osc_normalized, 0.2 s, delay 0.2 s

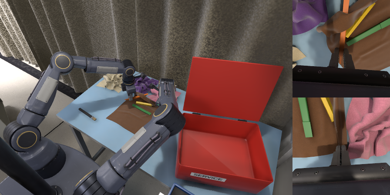R 653 -136 30, 17 13 -98, 98 0 17, 1. L 596 56 55, 0 0 -100, -63 -77 0, 11. Base. Camera -18 -448 868, 59 37 -72, 54 -84 0

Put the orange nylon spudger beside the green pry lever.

[0.000, 0.000, 0.000, 0.000, 0.000, 0.000, 1.00, -0.021, -0.001, 0.019, 0.000, 0.000, 0.082, 0.87, 0.000, 0.000, 0.000]
